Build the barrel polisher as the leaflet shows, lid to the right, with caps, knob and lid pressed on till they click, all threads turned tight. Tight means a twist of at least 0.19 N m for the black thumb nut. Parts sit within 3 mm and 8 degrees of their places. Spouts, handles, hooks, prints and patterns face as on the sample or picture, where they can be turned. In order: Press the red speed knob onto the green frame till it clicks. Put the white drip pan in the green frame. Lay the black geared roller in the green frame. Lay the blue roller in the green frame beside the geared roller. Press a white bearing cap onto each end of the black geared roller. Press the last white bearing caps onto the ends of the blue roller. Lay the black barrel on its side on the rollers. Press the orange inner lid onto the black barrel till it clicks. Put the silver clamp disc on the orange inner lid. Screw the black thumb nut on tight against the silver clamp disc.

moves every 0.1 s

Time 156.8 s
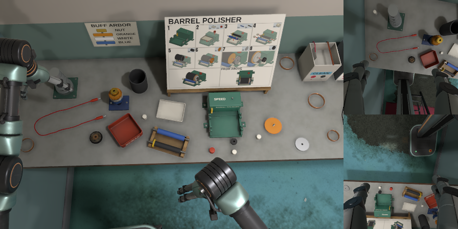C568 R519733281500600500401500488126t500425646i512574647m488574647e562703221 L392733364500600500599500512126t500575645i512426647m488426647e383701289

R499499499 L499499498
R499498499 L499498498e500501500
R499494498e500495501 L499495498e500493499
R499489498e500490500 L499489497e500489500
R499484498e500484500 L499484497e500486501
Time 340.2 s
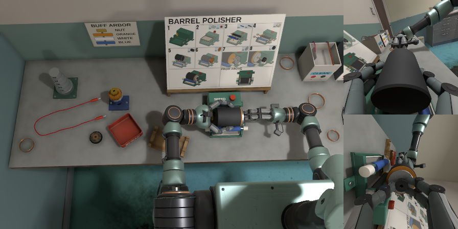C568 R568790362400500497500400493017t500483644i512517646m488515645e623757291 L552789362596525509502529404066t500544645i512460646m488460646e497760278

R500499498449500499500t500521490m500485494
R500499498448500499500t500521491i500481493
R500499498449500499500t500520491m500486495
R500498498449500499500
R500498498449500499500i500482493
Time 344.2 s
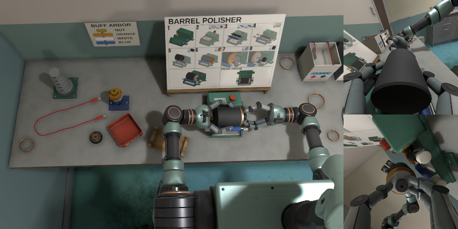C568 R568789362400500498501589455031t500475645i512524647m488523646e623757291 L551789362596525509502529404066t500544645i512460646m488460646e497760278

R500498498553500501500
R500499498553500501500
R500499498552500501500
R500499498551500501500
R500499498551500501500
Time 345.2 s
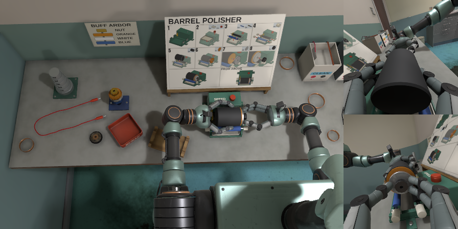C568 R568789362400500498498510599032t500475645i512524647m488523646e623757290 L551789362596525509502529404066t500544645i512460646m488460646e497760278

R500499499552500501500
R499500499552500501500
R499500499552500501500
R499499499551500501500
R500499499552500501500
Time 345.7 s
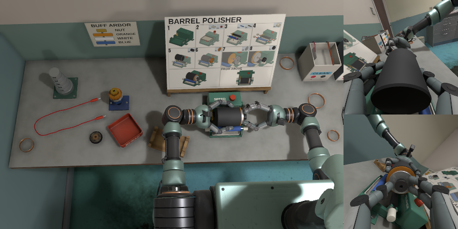C568 R568790362400500498498429571032t500475645i512524647m488523646e623757290 L551789362596525509502529404066t500544645i512460646m488460646e497760278

R500499499551500501500i500499499
R500499500552500501500
R499499500551500501500m500500501
R499499499552500501500
R500499499552500501500i500501500
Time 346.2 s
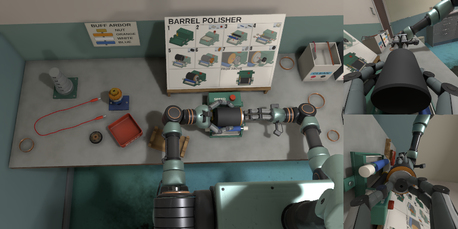C568 R568790362400500498501404473031t500475645i512523646m488523647e623757291 L551789362596525509502529404066t500544645i512460646m488460646e497760278

R500498499551500500500i500501501m500501500
R500498499551500500500
R500499499548500501500
R500499499530500501500
R499499499511500500500
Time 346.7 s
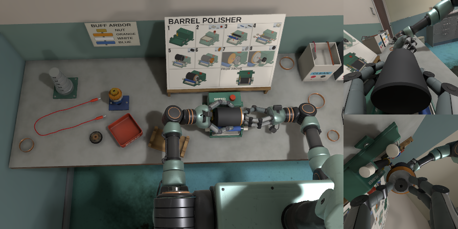C568 R568790362400500498502448415032t500475645i512524647m488524646e623757291 L551789362596525509502529404066t500544645i512460646m488460646e497760278

hold
hold
R500499498498500500500t500504500i500495500m500496500
R501499498497500500500
R501499499496500500500t500504500i500494500m500496500
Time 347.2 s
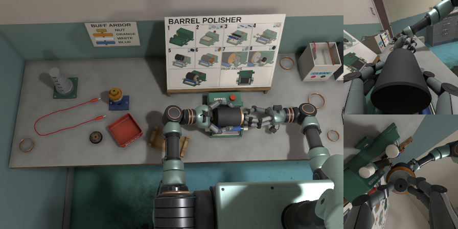C568 R568790362400500498502446416025t500478645i512520647m488521646e623757291 L551789362596525509502529404066t500544645i512460646m488460646e497760278

R500499499492500500500t500504500i500494500m500496500
R500499499476500499500t500504500i500494500m500496500
R500499498459500499500t500499500i500494500m500496500
R500499498451500499500t500499500i500500499m500496500
R499499498448500499500m500495500
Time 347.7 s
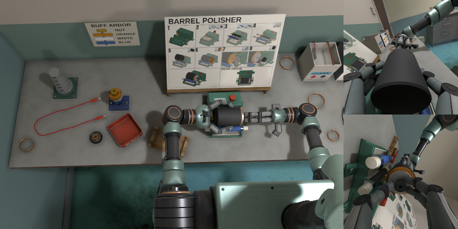C568 R568790362400500498501406465021t500478646i512516647m488516647e624757291 L551789362596525509502529404066t500544645i512460646m488460646e497760278

R499499499448500499500m500498500
R500499499449500499500t500512496i500489497m500493497
R500499498450500499500t500522491i500482494m500486494
R500499498449500499500t500520492
R500499498449500499500t500522490i500482493m500484493
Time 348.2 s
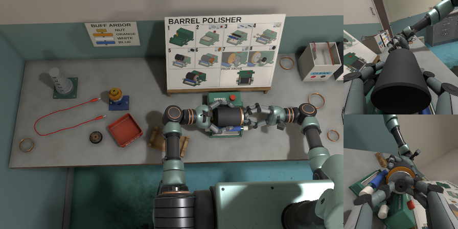C568 R568790362400500497499417556017t500481645i512515646m488515646e623757291 L551789362596525509502529404066t500544645i512460646m488460646e497760278

R500499498448500499500t500521491
R500499498448500499500i500482493
R500499498449500499500t500520491
R500498499448500499500
R500498499448500499500
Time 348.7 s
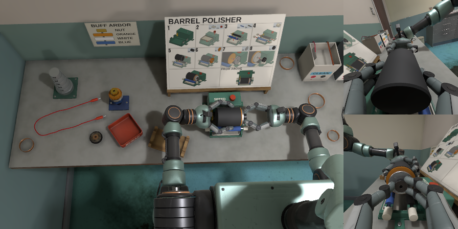C568 R568789362400500498498501600016t500481645i512515646m488515646e623757290 L551789362596525509502529404066t500544645i512460646m488460646e497760278

R500498499449500499500
R500499498449500499500
R500499499450500499500
R500498499449500499500
R500498499449500499500i500481492
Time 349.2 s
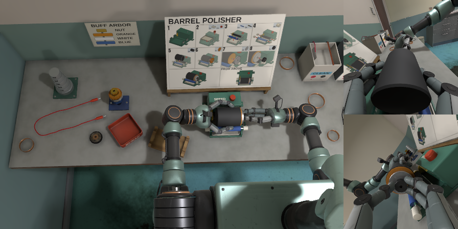C568 R568789362400499498498577564016t500482645i512515646m488515646e623757290 L551789362596525509502529404066t500544645i512460646m488460646e497760278

R500499499449500499500
R500499499448500499500
R500499499449500499500
R500499499448500499500
R500499499449500499500
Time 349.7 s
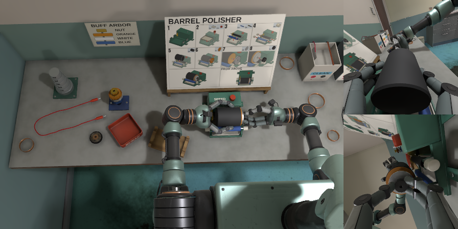C568 R568789362400500499500594465016t500482645i512515646m488515646e623757290 L551789362596525509502529404066t500544645i512460646m488460646e497760278

R500499500449500499500
R500499500448500499500
R500499499448500499500
R500499499449500499500
R500499499448500499500
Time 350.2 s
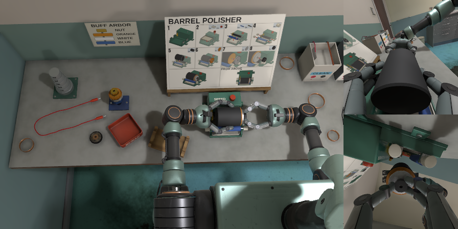C568 R568790362400500499501523403016t500482645i512515646m488515646e623757290 L551789362596525509502529404066t500544645i512460646m488460646e497760278

R500499499452500499500
R500499499471500500500
R500499499490500500500
hold
hold
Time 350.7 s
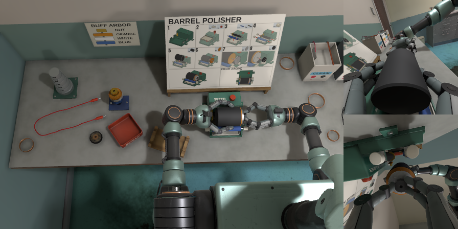C568 R568790362400500498502487401016t500482645i512515646m488515646e623757290 L551789362596525510502529404066t500544645i512460646m488460646e497760278

R500499499499500500500t500515494i500485494m500488495
R500499499498500500500t500505498i500495498m500496498
R500499499502500500500t500499500i500501500m500501500
R500499499510500500500t500498500i500502500m500502500
R500498499527500500500t500497500i500503500m500503500
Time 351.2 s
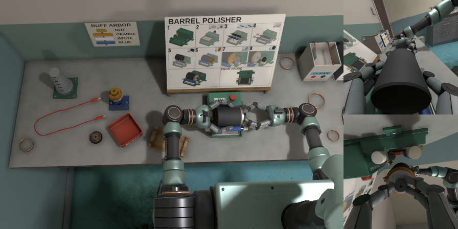C568 R568790362400500498502498400021t500479645i512518647m488516646e623757290 L551789362596525510502529404066t500544645i512460646m488460646e497760278

R500498499543500501500t500496500i500503500m500504500
R500499499550500501500t500496500i500506499m500508500
R500499499552500501500t500498500m500506500
R500498498551500501500i500504500
R500498498552500501500i500501500
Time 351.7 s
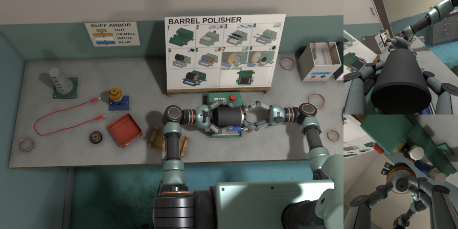C568 R568789362400500498501579439031t500475645i512524646m488523646e623757290 L551789362596525509502529404066t500544645i512460646m488460646e497760278

R500499498551500501500
R500499498552500501500
R500499498552500501500
R500499498552500501500
R500499498553500501500
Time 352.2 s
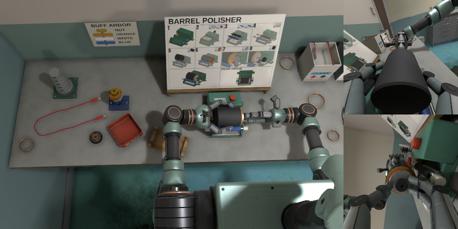C568 R568789362400500498499595531031t500475645i512524646m488524646e623757290 L551789362596525509502529404066t500544645i512460646m488460646e497760278

R500499498552500501500
R500499499552500501500
R500499499552500501500
R499499499552500501500
R499500498552500501500
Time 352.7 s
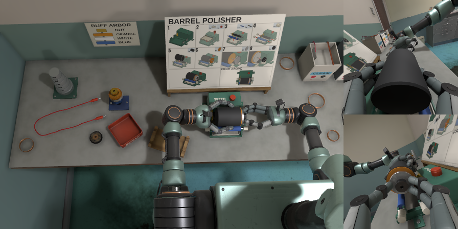C568 R568789362400500498498538593031t500475645i512524646m488524646e623757290 L551789362596525509502529404066t500544645i512460646m488460646e497760278

R500500499552500501500
R500500499552500501500
R500499499552500501500
R500499499552500501500
R500499499551500501500
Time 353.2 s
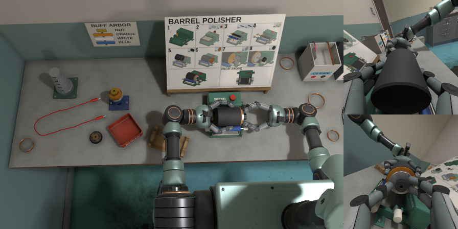C568 R568790362400500498498437577031t500475645i512524646m488524646e623757290 L551789362596525509502529404066t500544645i512460646m488460646e497760278

R500499499551500501500
R500499499551500501500
R500499499552500501500
R500499500551500501500
R500499500552500501500
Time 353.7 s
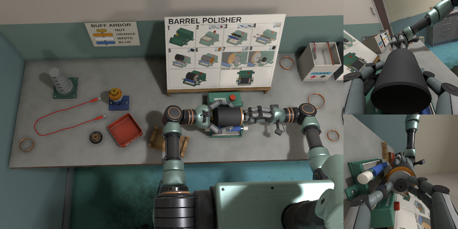C568 R568790362400500497500400493031t500475645i512524646m488524646e623757291 L551789362596525509502529404066t500544645i512460646m488460646e497760278

R499499499552500501500
R499499499552500501500
R500499499551500501500
R500498499548500501500
R500498499530501500500
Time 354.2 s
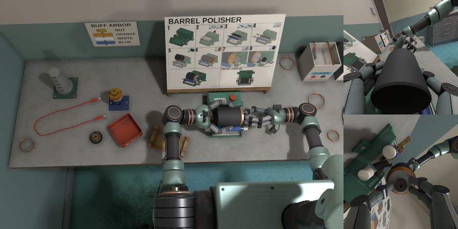C568 R568790362400500498502445417031t500475645i512524646m488523646e623757291 L551789362596525509502529404066t500544645i512460646m488460646e497760278

R500499499510501500500
R500499499502500500500
R500499499
hold
hold
hold
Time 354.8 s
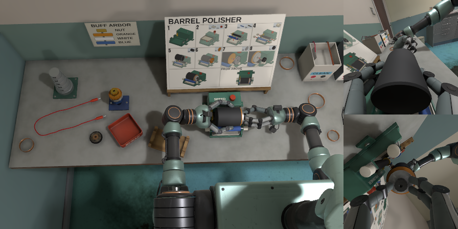C568 R568790362400500498502448415031t500475645i512524646m488523646e623757291 L551789362596525509502529404066t500544645i512460646m488460646e497760278

R500499498498500500500t500504500i500496500m500496500
R500499498497500500500
R500499499497500500500t500504500i500496500
R500499499493500500500t500504500i500496500m500496500
R500499499476500499500t500504500i500496500
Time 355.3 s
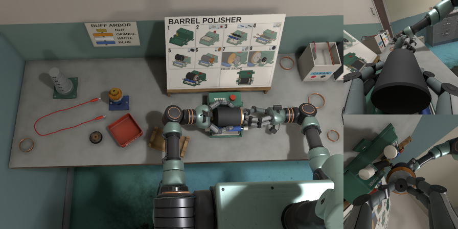C568 R568790362400500498501439421022t500480645i512519646m488519646e623757291 L551789362596525509502529404066t500544645i512460646m488460646e497760278

R500499498458500499500t500499500i500496500m500496500
R500499498450500499500i500501500m500496500
R500499498449500499500t500505498i500497499m500498499
R500499499449500499500t500519493i500489496m500490496
R500499498448500499500t500525489i500483493m500486494
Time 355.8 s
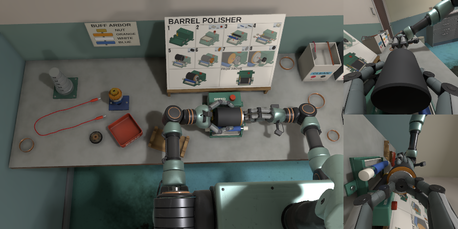C568 R568790362400500498499400502018t500482645i512517646m488517646e623757291 L551789362596525509502529404066t500544645i512460646m488460646e497760278

R500499498448500499500t500522490m500485494
R500499498448500499500t500521491i500483493m500484494
R500499499450500499500t500520491i500482493
R500499499448500499500
R500498498448500499500m500485494
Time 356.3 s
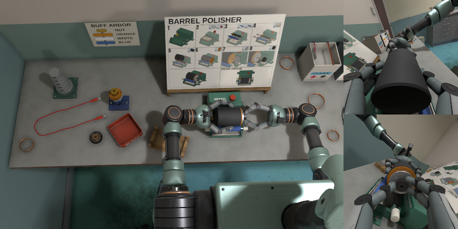C568 R568790362400500497498445584017t500483645i512517646m488516646e623757291 L552789362596525509502529404066t500544645i512460646m488460646e497760278

R500498498448500499500
R500498499449500499500
R500499499450500499500
R500498499449500499500
R500498499449500499500
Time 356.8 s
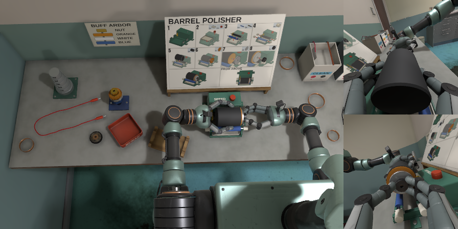C568 R568789362400499497497529596017t500483644i512517646m488516646e623757290 L551789362596525509502529404066t500544645i512460646m488460646e497760278

R500499499449500499500
R500499499449500499500
R500498499448500498500
R500499499448500498500
R501499500448500499500
